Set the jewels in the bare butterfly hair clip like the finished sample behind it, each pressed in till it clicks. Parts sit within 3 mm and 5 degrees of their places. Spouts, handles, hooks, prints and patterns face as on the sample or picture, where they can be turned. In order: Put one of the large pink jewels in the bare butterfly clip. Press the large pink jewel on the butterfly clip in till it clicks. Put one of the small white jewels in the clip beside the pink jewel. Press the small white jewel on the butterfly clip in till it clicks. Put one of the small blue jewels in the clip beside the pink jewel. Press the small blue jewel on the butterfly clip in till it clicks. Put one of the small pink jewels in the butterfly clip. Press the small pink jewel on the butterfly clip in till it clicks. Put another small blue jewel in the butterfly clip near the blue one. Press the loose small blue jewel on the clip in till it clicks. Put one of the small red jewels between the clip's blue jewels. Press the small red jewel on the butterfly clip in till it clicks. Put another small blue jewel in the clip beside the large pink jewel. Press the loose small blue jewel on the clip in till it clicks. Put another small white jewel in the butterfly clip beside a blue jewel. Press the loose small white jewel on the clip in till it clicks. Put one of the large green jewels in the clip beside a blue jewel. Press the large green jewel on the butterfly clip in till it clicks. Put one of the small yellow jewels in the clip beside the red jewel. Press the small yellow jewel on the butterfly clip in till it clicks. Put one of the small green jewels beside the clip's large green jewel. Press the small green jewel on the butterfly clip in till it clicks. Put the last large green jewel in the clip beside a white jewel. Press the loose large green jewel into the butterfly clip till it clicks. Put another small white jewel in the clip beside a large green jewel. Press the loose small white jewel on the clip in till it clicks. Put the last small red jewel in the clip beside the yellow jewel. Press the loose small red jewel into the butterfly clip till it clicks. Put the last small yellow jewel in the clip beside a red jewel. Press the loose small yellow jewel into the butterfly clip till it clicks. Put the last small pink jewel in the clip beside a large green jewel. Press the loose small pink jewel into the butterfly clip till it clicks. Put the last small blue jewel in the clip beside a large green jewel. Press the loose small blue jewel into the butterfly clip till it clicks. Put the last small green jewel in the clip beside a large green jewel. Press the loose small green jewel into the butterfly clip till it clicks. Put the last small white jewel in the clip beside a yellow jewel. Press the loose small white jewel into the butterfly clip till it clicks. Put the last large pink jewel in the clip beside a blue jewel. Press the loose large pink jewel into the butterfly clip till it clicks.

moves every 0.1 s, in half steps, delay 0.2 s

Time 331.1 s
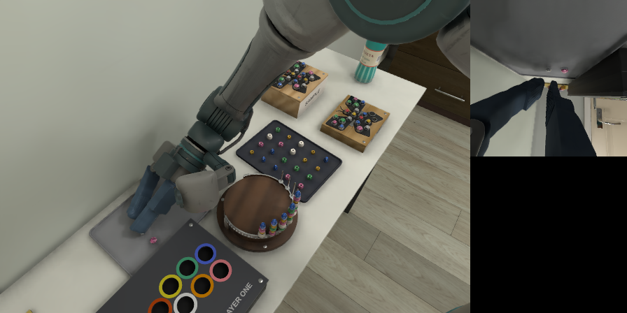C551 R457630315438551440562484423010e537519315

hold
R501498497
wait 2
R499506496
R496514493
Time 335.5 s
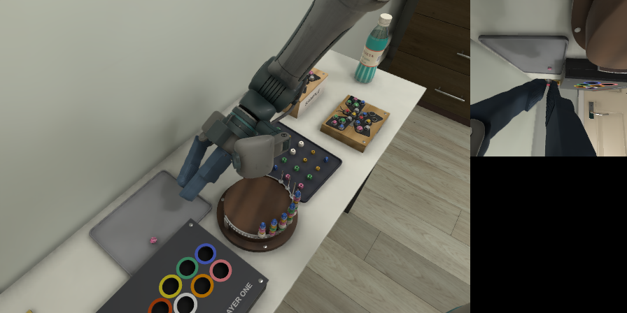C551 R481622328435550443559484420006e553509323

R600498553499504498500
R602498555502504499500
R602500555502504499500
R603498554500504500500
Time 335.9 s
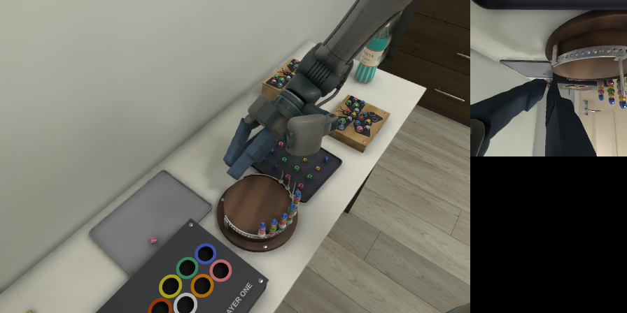C551 R502621340434550444556484419006e567509330

R603498554500504500500
R602498555500504500500
R600498553502504499500
R600500553501504497500
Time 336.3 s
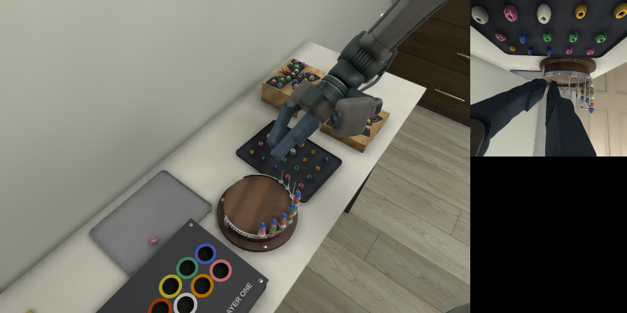C551 R524622352432550447554484417006e582510336

R600498553500504500500
R602498555500504500500
R602498555502504499500
R600498553501504497500
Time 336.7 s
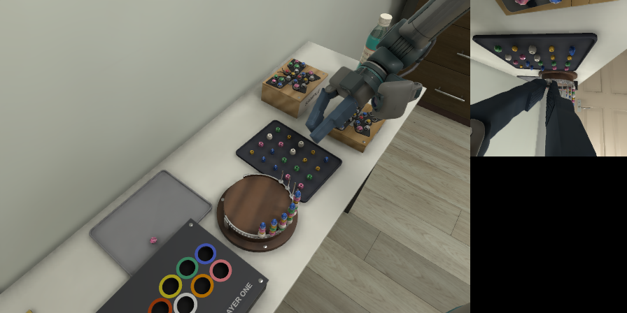C551 R544622364430550449551484415006e596513340

R599500551500504500500
R595504549500504500500
R585508544500504500500
R567508535502504499500
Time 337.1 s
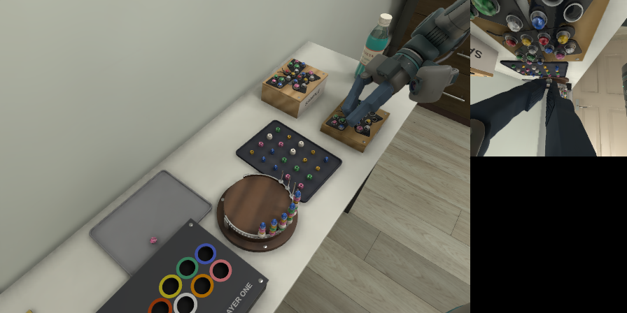C551 R565622375429550451548484414006e609519343

R544508523
R526504514
R513502506
hold
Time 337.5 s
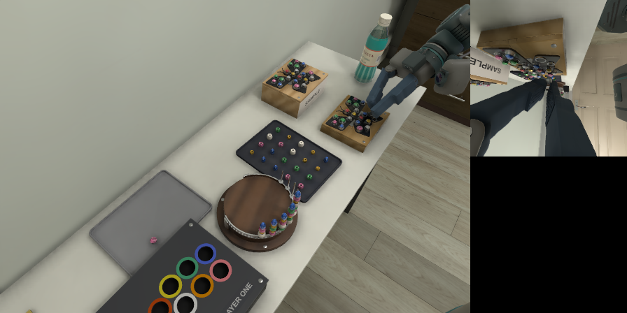C551 R580624383428551453546484413006e618526344

hold
hold
R501506497500502500500
R499516496
R499518496
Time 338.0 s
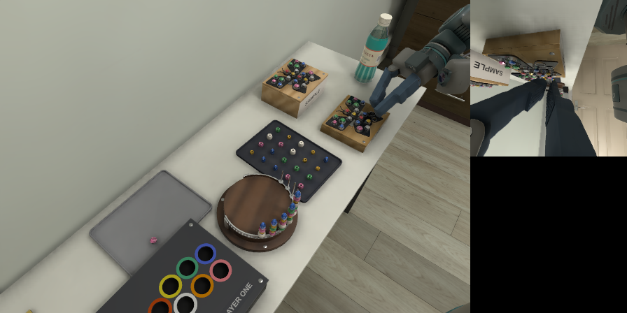C551 R582624384428551453546484413006e619527345

R501514497
R501510497
R501506497
hold
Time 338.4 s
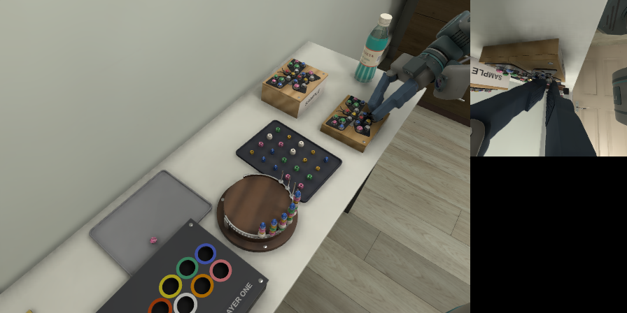C551 R581628384427551453545484412006e619530345

R501498497500500500505
R501498497500500500508
hold
hold
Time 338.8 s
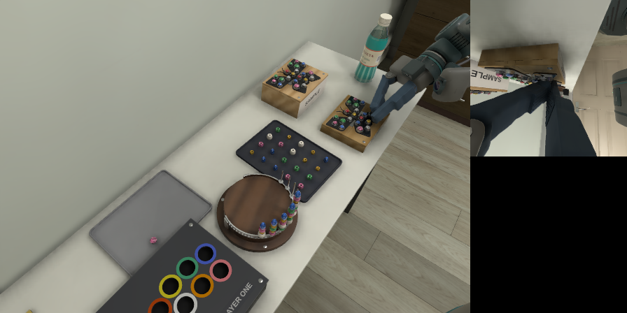C551 R581629384427551453545484412000e619531345

hold
hold
hold
R501496497500500500504
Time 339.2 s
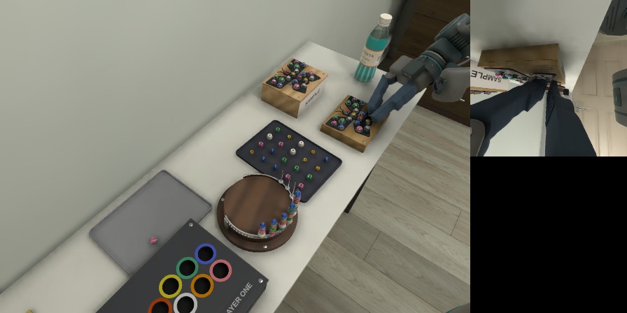C551 R581629384427551453545484412006e619531345

hold
hold
hold
hold
hold
